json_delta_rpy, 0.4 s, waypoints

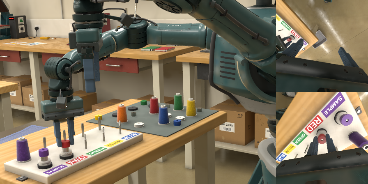R 562 -88 69, 0 0 -100, 92 38 0, 24. L 448 130 280, 0 0 -100, 0 100 0, 110. Base. Camera 339 1143 479, 1 -98 -22, -100 0 -5

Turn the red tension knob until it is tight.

{"right": {"position": {"x": -0.3, "y": 0.1, "z": -0.5}, "rotation": {"roll": 0.0, "pitch": 0.0, "yaw": -46.7}, "grip": 0.00}}
